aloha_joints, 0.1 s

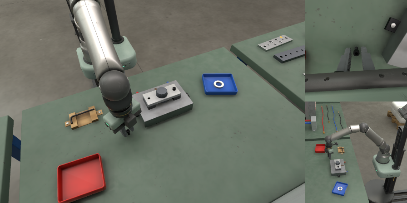R joints 0 38 0 77 0 65 -23, 648 1 890, 0 0 -100, -39 92 0, 21. Torso joints 406. Camera 990 -27 1443, -59 22 -77, 39 92 -4
[-0.002, 0.670, -0.004, 1.336, 0.007, 1.135, -0.406, 0.19, 0.406]

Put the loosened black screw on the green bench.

[-0.003, 0.669, -0.003, 1.336, 0.007, 1.135, -0.406, 0.24, 0.406]
